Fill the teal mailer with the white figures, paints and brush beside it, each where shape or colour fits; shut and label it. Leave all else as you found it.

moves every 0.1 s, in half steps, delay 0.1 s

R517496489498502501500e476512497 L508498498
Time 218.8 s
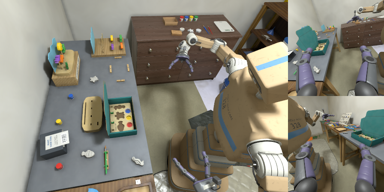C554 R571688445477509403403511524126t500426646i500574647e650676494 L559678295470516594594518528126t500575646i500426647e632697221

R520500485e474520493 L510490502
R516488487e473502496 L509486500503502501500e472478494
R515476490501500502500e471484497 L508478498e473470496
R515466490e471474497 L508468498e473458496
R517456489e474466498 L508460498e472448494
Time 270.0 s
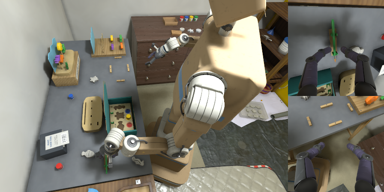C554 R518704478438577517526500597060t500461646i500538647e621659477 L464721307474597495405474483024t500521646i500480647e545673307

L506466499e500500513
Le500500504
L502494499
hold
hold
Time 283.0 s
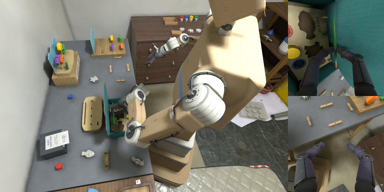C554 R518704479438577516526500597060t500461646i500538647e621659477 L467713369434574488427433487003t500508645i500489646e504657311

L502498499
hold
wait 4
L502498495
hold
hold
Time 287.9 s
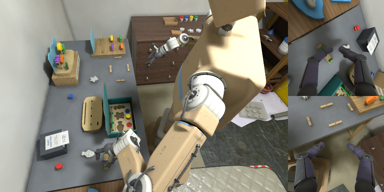C554 R518704478438577516526500597060t500461646i500538647e621659477 L459710297441580486422449536014t500516646i500485647e508625255

L484496412485520492500
L500496426487518493500
L507496444488514495500
L506496472494508496500
hold
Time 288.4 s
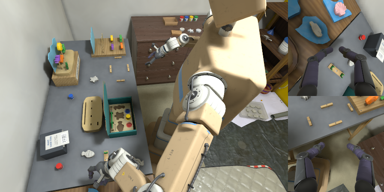C554 R518704478438576517526500597060t500461646i500538647e621659477 L456710278444581485426459553014t500516646i500485647e514614248

L503498501
hold
hold
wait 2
L503496505
hold
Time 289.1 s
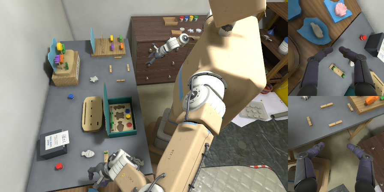C554 R518704478438577517526500597060t500461646i500538647e621659477 L456710278444582485426459553014t500516646i500485647e514614247

hold
hold
B499501496
B496504485
B491509471
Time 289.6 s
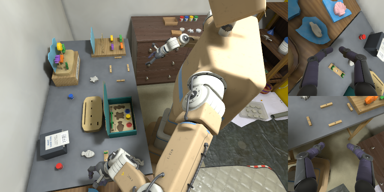C554 R519704478438577517527500596060t500461646i500538647e621659476 L455710279444582486426459554014t500516646i500485647e514614248

B487514457
B484517446
B482520435
L502498499 B480522431
B479525424
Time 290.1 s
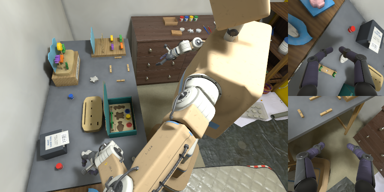C554 R541704478443577528544500590060t500461646i500538647e642659458 L441710294443582496437460567014t500516646i500485647e498614250

B479525425
B480522432
R514510488 L510504493 B481519438
B484515447
B489512459
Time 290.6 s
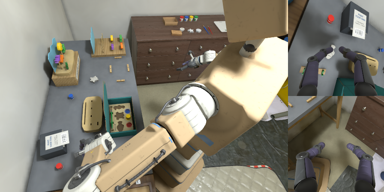C554 R580702463450575543566500575060t500461646i500538647e669658420 L436708311442581512457458580014t500516646i500485647e474612258

R482508523 B493508472
B496504486
hold
hold
hold
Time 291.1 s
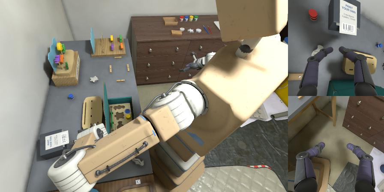C554 R584704463455577546571500571060t500461646i500538647e673659409 L430710321445582515463459583014t500516646i500485647e465613265

L502498499
hold
hold
L513502500508494489500t500503500i500497500
L527506500516486478500t500515500i500485500
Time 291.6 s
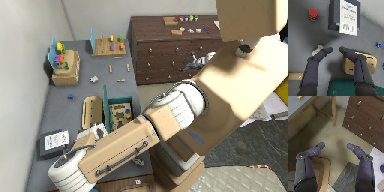C554 R584704463455577546571500571060t500461646i500538647e673659409 L430710322445582515462459583015t500516646i500485647e465613265

L538506500523478466500t500520500i500480500
L545506499525472458500
L544504498524468454500
L543500496520464451500
L541494492517460451500
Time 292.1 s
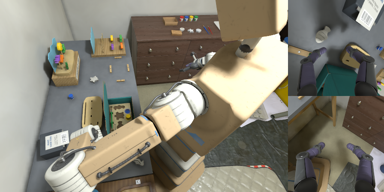C554 R584704463455577546571500571060t500461646i500538647e673659409 L441712322472593523430463561054t500536646i500465647e466609263

L535490489511456452500
L527490486504454455500
L518490486499452458500
L509492486495450460500
L500494487490450467500
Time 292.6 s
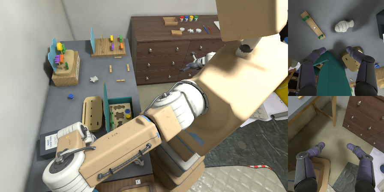C554 R584704463455577546571500571060t500461646i500538647e673659409 L448711319502597524402496522055t500536646i500465647e466607262

L494498488484448472500
L485502488481446476500
L478506491477444481500
L476510492473444487500
L472512494471444492500
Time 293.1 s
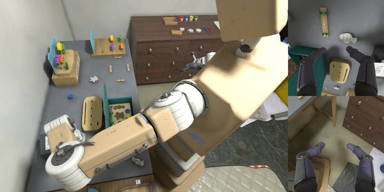C554 R584704463455577546571500571060t500461646i500538647e673659409 L444712316515598512406518470055t500536646i500465647e463612269

L471514497470444495500
L470512499470446499500
L474510502471452506500
L480506501476460506500
L487504502482470505500e490506555
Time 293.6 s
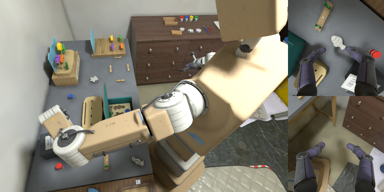C554 R584704463455577546571500571060t500461646i500538647e673659409 L436715315515599495433506426055t500536646i500465647e459620284

L494500501491482505500e490498537
L497498499497494504500
hold
hold
hold
L508512498
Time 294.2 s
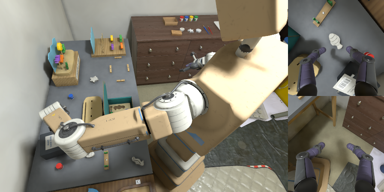C554 R584704463455577546571500571060t500461646i500538647e673659409 L434716315514599490442500419055t500536646i500465647e458621289

L510526497
L511536495498500501500
L511538495
L509538495
L507532496
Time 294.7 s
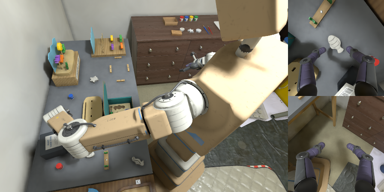C554 R584704463455577546571500571060t500461646i500538647e673659409 L435724314514598489442500419055t500536646i500465647e459625291

L505526497
L506518499
L505508497
hold
hold
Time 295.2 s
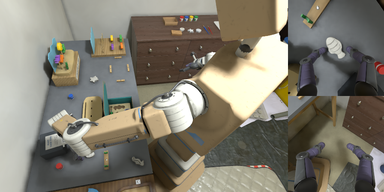C554 R584704463455577546571500571060t500461646i500538647e673659409 L436731314514598489442500419055t500536646i500465647e460628294

Lt500495500i500505500
hold
Lt500495500i500505500
Lt500494500i500505500
Lt500494500i500505500
Lt500494500i500505500
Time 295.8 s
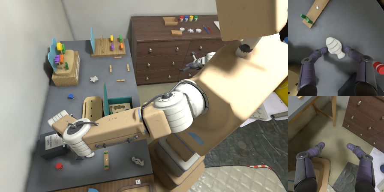C554 R584704463455577546571500571060t500461646i500538647e673659409 L436731314514598489442499419044t500531646i500469647e460628294

Lt500494500i500505500
Lt500494500i500505500
Lt500497500i500502500
Lt500496498i500507498
Lt500492497i500514496
Lt500489496i500518494
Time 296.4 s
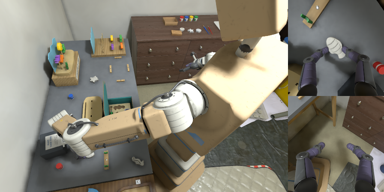C554 R584704463455577546571500571060t500461646i500538647e673659409 L436731314514598489442499419033t500524647i500474647e460628294

hold
Lt500488496i500517494
Li500517495
hold
hold
L504478500
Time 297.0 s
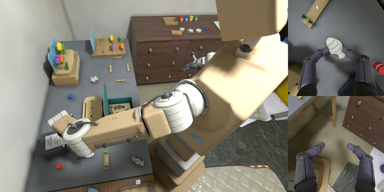C554 R584704463455577546571500571060t500461646i500538647e673659409 L436731314514598489442499419031t500523646i500476646e460628294

L506460499
L515446494502504499500
L529440490505512497500
L550446479510522497500
L573456471515532499500
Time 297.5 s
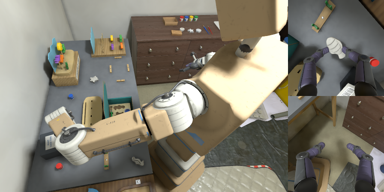C554 R584704463455577546571500571060t500461646i500538647e673659409 L439719313514599491437502423031t500523646i500475646e459622286

L591462471515542499500
L598464481515548499500
L602460497513550500500
L599458514510546502500
L591460537505546504500
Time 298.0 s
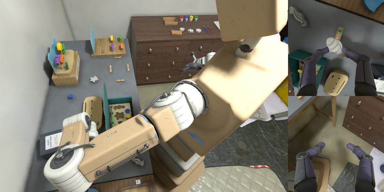C554 R584704463455577546571500571060t500461646i500538647e673659409 L463709309511599498411509455031t500523646i500476646e464610266

L582464555500544504500e476530555
L571470572494542505500e461546603
L561478583490540507500e452532651
L553486590486542507500e456502694
L542490591484542508500e478480707
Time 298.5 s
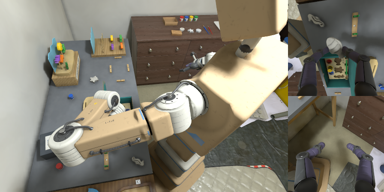C554 R584704463455577546571500571060t500461646i500538647e673659409 L482702326503600492400503492031t500523646i500476646e458616284

L522504587486542507500e504476678
L506522582491542505500e520478640
L489534571496538502500e521478597
L476540558500532500500e519490562
L472540546502528499500
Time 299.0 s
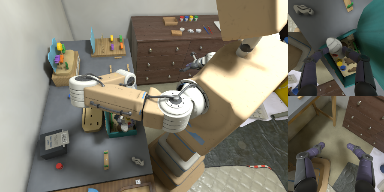C554 R584704463454577546571500571060t500461646i500538647e673659409 L484707348493598483404499529031t500523646i500475646e458610325

L475534535502522499500
L483522524502516499500
L489516517500512500500
L494510510500508500500
L497506504
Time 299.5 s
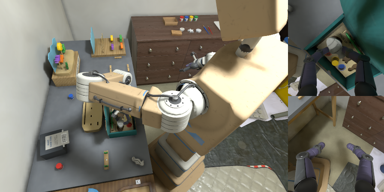C554 R584704463455577546571500571060t500461646i500538647e673659409 L479714356492598484411500545031t500523646i500475646e461612332

L500502500
hold
hold
L501498497
L501498497500502500500
L501504497
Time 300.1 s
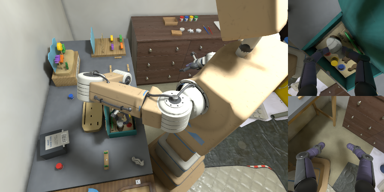C554 R584704463455577546571500571060t500461646i500538647e673659409 L478715357492598484411500546031t500523646i500475646e461613333

L499518498
L499532498
L501540497503500501500
L501538497
L501532497
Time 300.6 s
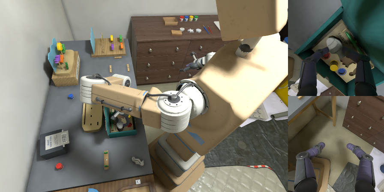C554 R584704463455577546571500571060t500461646i500538647e673659409 L478723357491598485411499547031t500523646i500475646e462617333

L501522497
L501514497
L502508499t500493498i500510497
Lt500499500i500502500
Lt500502500i500498500
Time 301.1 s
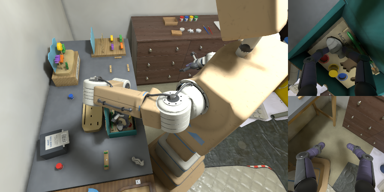C554 R584704463454577546571500571060t500461646i500538647e673659409 L478728357491598485411499546031t500523646i500475646e464621334

Lt500504500i500496500
Li500496500
hold
L503500496i500497501
Li500497501
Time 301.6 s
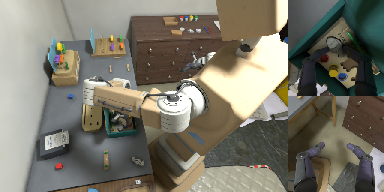C554 R584704463454577546571500571060t500461646i500538647e673659409 L478728357491599485411499546037t500527646i500473646e464621334

Lt500501500i500496501
L501500497
Li500495501
Li500495501
Li500495501
L503494496
L503480496i500495502
L500464496t500501500i500499501
L501450493500502500500i500502500
L507444483499508498500t500505500i500500499
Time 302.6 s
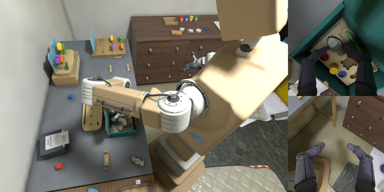C554 R584704463454577546571500571060t500461646i500538647e673659409 L478724357491599486411499547044t500528646i500468647e463619333

L515448463499516498500t500504500
L519460441501526497500e481470467
L523472418501536497500
L521482401501542497500
L510492393501544497500
